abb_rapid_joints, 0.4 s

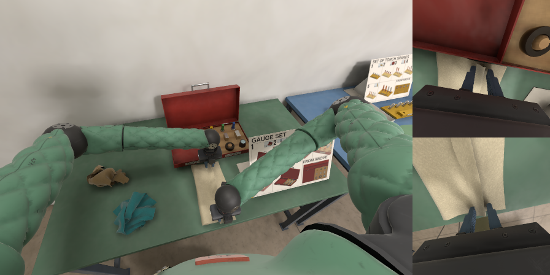R joints 67 44 -125 137 -141 72 -72, 336 -148 19, -1 0 -100, -2 -100 0, 25. L joints 69 12 -105 97 66 -74 90, 602 -158 19, 0 0 -100, -2 -100 0, 25. Torso joints 888. Base. Head -14 49. Camera 140 -23 794, 63 -16 -76, -25 -97 0
T_ROB_R: MoveAbsJ [67.4,44.2,-124.8,137.1,-140.6,72.5,-71.9], vmax, fine, tool0;
T_ROB_R: g_MoveTo 25.3;
T_ROB_L: MoveAbsJ [68.7,12.1,-105.2,96.7,65.8,-73.9,89.8], vmax, fine, tool0;
T_ROB_L: g_MoveTo 25.3;
Set_torso [888.3];
Set_base [0.0,0.0,0.0];
Set_head [-14.3,48.6];

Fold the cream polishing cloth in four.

T_ROB_R: MoveAbsJ [67.7,45.3,-125.1,137.6,-140.7,72.1,-72.5], vmax, fine, tool0;
T_ROB_R: g_MoveTo 25.4;
T_ROB_L: MoveAbsJ [68.8,11.4,-104.9,96.3,66.1,-74.3,89.8], vmax, fine, tool0;
T_ROB_L: g_MoveTo 25.4;
Set_base [0.0,0.1,0.0];
